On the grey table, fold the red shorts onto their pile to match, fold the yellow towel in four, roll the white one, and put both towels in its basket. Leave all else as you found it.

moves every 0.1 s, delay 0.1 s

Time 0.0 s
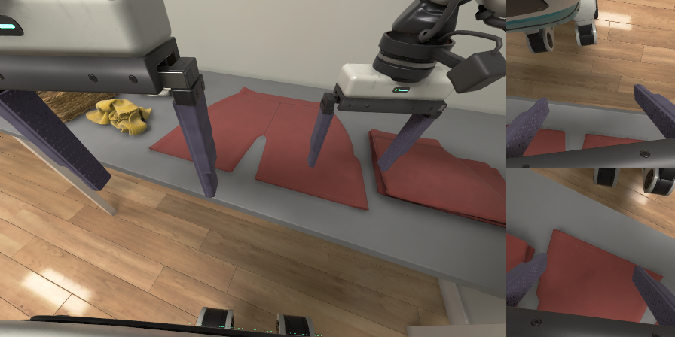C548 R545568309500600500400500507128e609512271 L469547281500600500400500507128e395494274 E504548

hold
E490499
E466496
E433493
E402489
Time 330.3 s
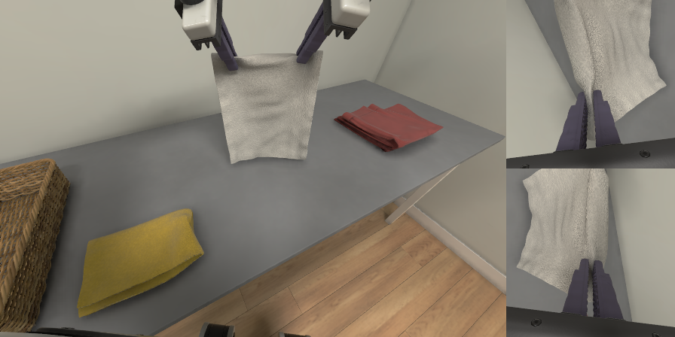C546 R528533372481577561502439579007e588500277 L487537374522577560498562422010e412505293 E506546

R501497518506500500500 L500496518506500500500
R501498514505500500500 L500498513505500500500
R500499509503500500500 L500499509504500500500
R500499505
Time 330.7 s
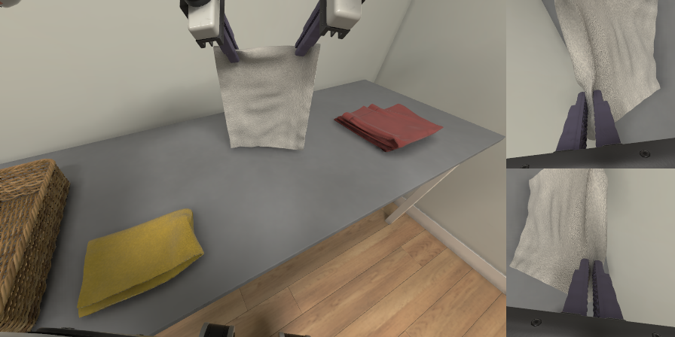C546 R528532381481571567502432573007e587502279 L487535382522571567498569428010e414507294 E506546

L500500501
hold
hold
hold
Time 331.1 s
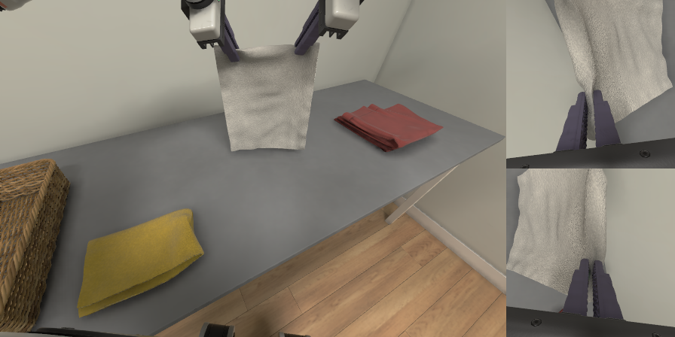C546 R528532382481571568502431573007e586502279 L487535383522570568498570428010e414507294 E506546

hold
hold
hold
hold
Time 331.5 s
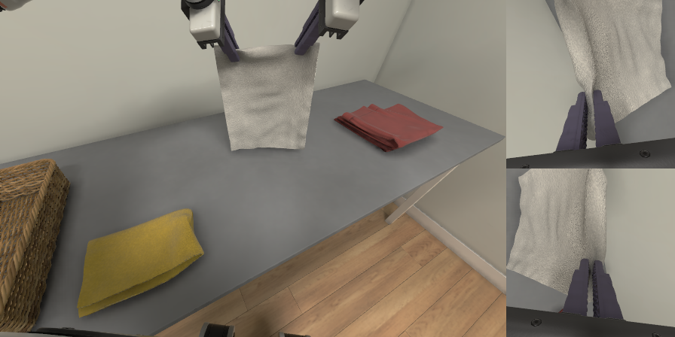C546 R528532382481571568502431572007e586502279 L487535383522570568498570428010e414507294 E506546

hold
hold
hold
hold
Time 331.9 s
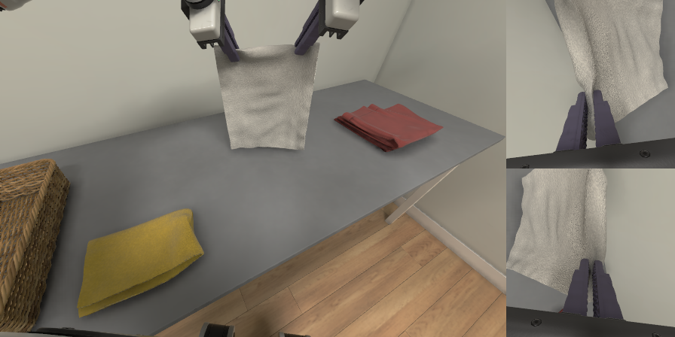C546 R528532382481571568502431572007e586502279 L487535383522570568498570428010e414507294 E506546

hold
hold
hold
hold
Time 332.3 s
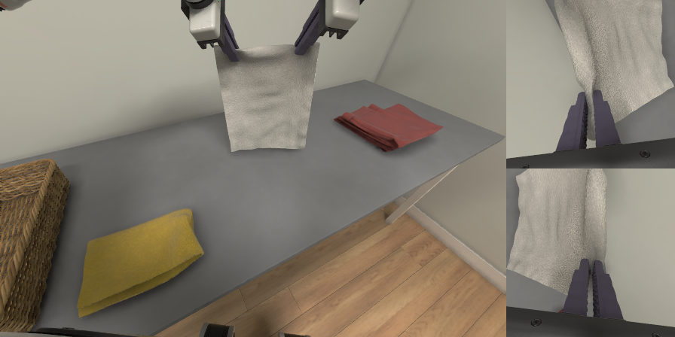C546 R528532382481571568502431572007e586502279 L487535383522570568498570428010e414507294 E506546

hold
hold
hold
hold
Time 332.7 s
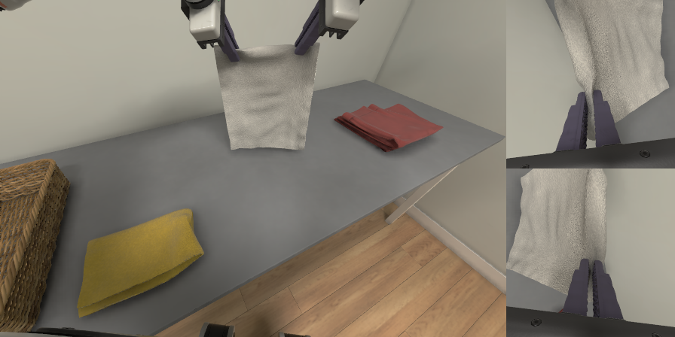C546 R528532382481571568502431572007e586502279 L487535383522570568498570428010e414507294 E506546

hold
R500499505502501500500 L500498505501500500500
R501497511504501500500 L500497512503500499500
R501497517505500499500 L501496518505500499500
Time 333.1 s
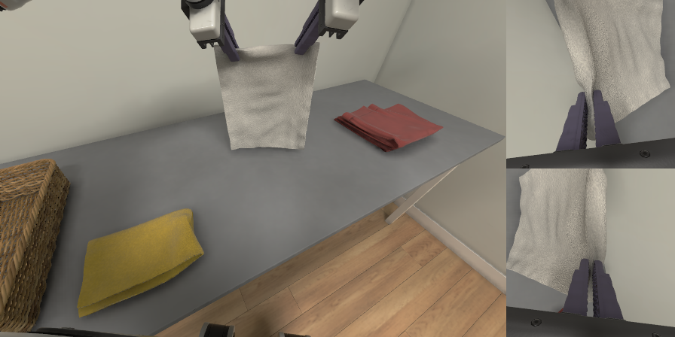C546 R528531383481570569502430571007e586503279 L487535385522569568498570429010e414507295 E506546

R501497521505500499500 L501495520505500500500
R501499516505500500500 L501498515504500500500
R500501506 L500502506503500500500
R500506491500501500500 L500506491500500500500
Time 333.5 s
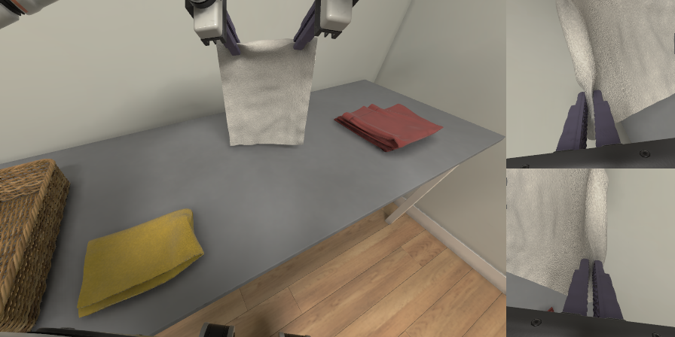C546 R528531390482566573501426567007e583504281 L488534391523566572498574433010e416508296 E506546

R500511478496501500500 L499511478496500500500
R499513472494500500500 L498514472494500500500
R499515472494500500500 L499515472494500500500e488498495
R500517473493500500500 L499517474494500500500e490498495
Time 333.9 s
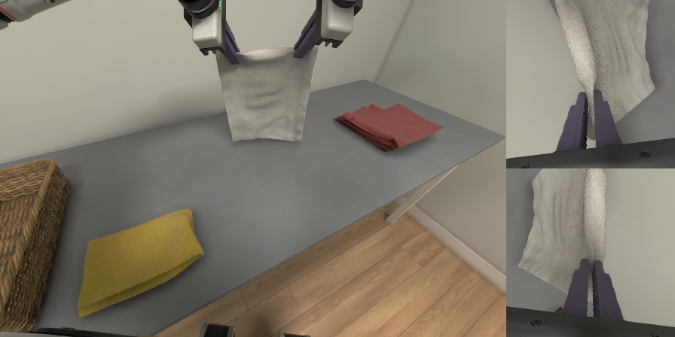C546 R528535382482568571502429570007e588503279 L488538384523569569498571430010e412509295 E506546

R500518474493500501500 L499519474493500500500
R499519475493500501500 L499520474492500500500
R499519475493500500500 L500519475493500500500
R499519475492500500500 L499520475493500500500
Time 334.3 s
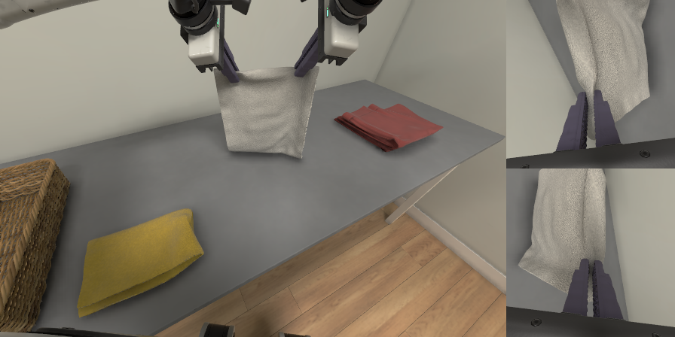C546 R528543371481575564503435576007e594504276 L487546372523575562498564423010e408509293 E506546

R499519475492500500500 L499521475492501501496
R499520475492500500500e506500496 L499521476492500501500
R500521476492500500500e506500496 L500521476492500500500
R500520476493499500500 L499521476492500500500
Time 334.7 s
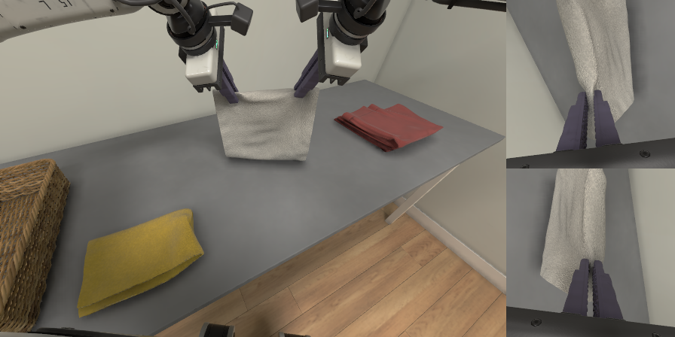C546 R527551359481581555503444583007e597504274 L487555361523581554498556417010e405511292 E506546

R499520476492499500500 L499521476492500500500
R499520476492500500500 L499521475492500501500
R499521476492500500500 L499521475492500501500
R500521476492500500500 L500521476492500500500
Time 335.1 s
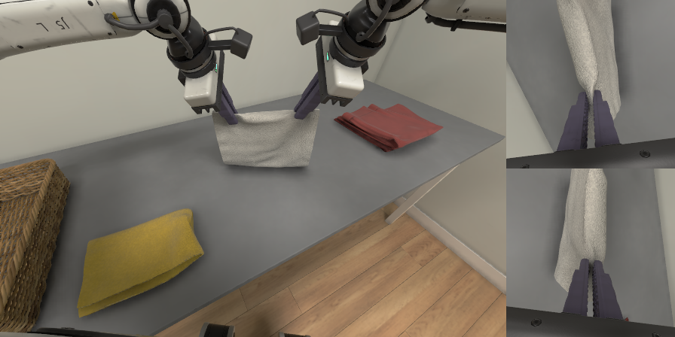C546 R527561347481587545503455589007e601506273 L486566349522587543498545411009e402514292 E506546

R500521476492500500500 L499521477492500500500
R499521476492500500500 L499521476492500500500e496503499
R499521477492500500500 L500522476492501500500
R499521478492500500500 L500522478492500500500
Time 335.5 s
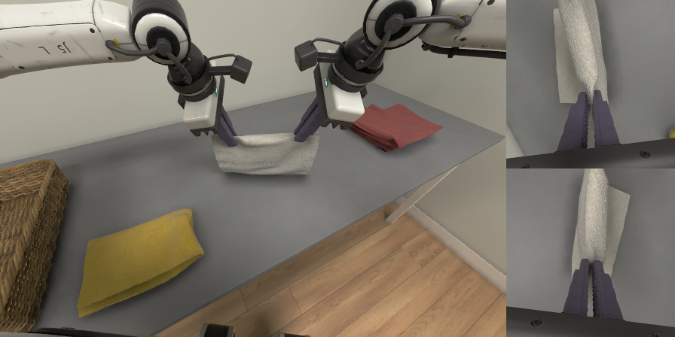C546 R527570338481592535503464593007e602508273 L486574339522591535498536407009e400515292 E506546

R499522478492500500500 L499523478491500501500
R500522478492500501500 L499523478491500501500
R500523478492500501500e502506501 L499524479491500500500
R499522479491500500500 L500524479490500500500
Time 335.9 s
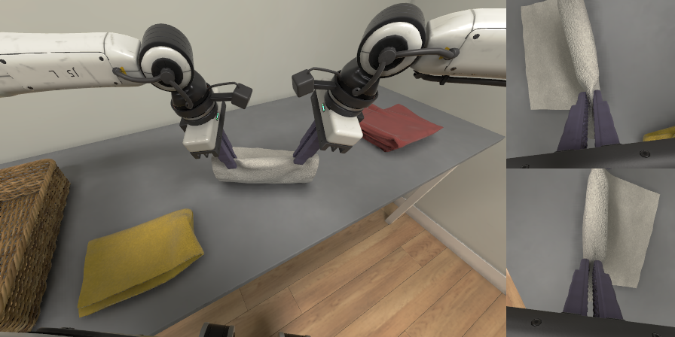C546 R527580328480595525503476597007e604512273 L486584330521595523498525403009e399519292 E506546

R499522479491500500500 L499524479490500500500
R500524481491500500500 L499525480491500500500
R500524483491500500500 L499525483491500501500
R499524489491500500500 L500525489490500501500
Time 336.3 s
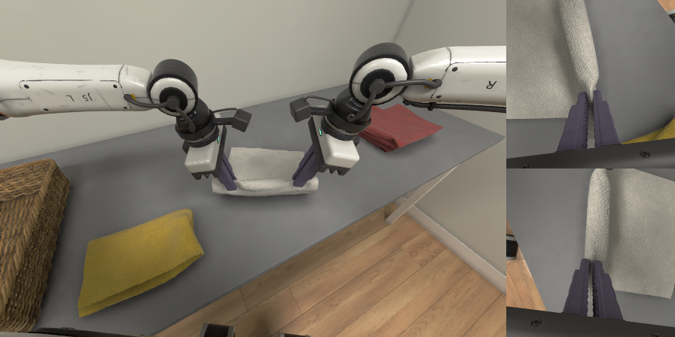C546 R526590319480597512503488599007e605515274 L486595320522597510498511401009e399524293 E506546

R500523495491500500500 L500525494491500500500
R500521497492499500500 L500522497492500500500
R500518498494500501500 L500518498493500500500e506507504
R500514499496500501500 L500514499495500500500
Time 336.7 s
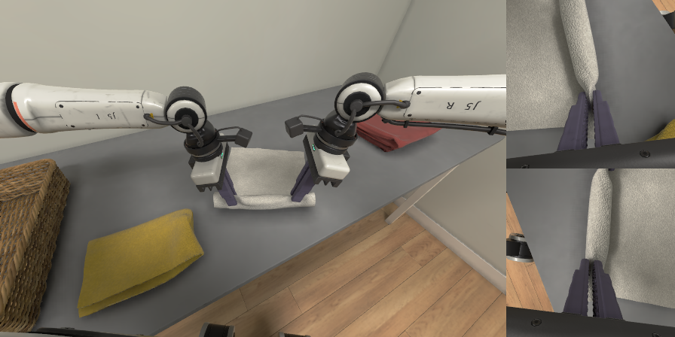C546 R526600316480598499503502600007e603521277 L486606317521598498498498400009e401530295 E506546

R500509499497500500500 L500509499497500500500
R500505499 L500505499
Re498497501
L500500500
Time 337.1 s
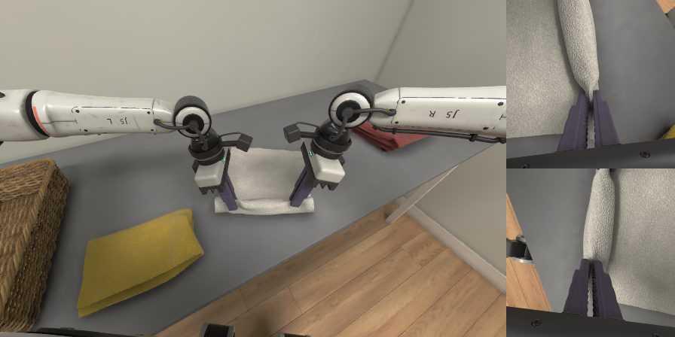C546 R526604315479598494503506600007e602524279 L486611317521598493498493400009e402532296 E506546

hold
hold
R500500502498500500500 L500500500497500500500
R500500503495500500500 L500500500494501500500
